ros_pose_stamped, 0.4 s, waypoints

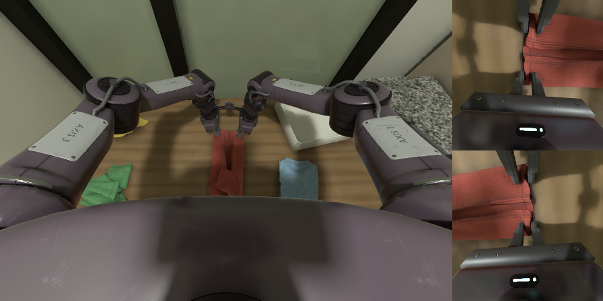R 547 -59 16, -5 23 -97, 100 -5 -7, 15. L 553 38 16, -8 -22 -97, -100 6 7, 16. Base. Head 0 64. Camera 117 0 725, 43 0 -90, 0 -100 0
right_pose: {position: {x: 0.5473, y: -0.0590, z: 0.0164}, orientation: {x: -0.724, y: -0.680, z: -0.059, w: 0.102}}
right_gripper: {position: 0.0152}
left_pose: {position: {x: 0.5532, y: 0.0379, z: 0.0158}, orientation: {x: 0.685, y: -0.719, z: 0.051, w: 0.107}}
left_gripper: {position: 0.0158}
base: {forward: 0.0000, left: 0.0000, turn_left: 0.000}
head: {pan: 0.002, tilt: 1.118}

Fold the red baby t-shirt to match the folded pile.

right_pose: {position: {x: 0.5446, y: -0.0588, z: 0.0115}, orientation: {x: -0.724, y: -0.680, z: -0.059, w: 0.102}}
right_gripper: {position: 0.0102}
left_pose: {position: {x: 0.5518, y: 0.0374, z: 0.0126}, orientation: {x: 0.684, y: -0.720, z: 0.053, w: 0.104}}
left_gripper: {position: 0.0099}
base: {forward: -0.0002, left: 0.0000, turn_left: 0.000}
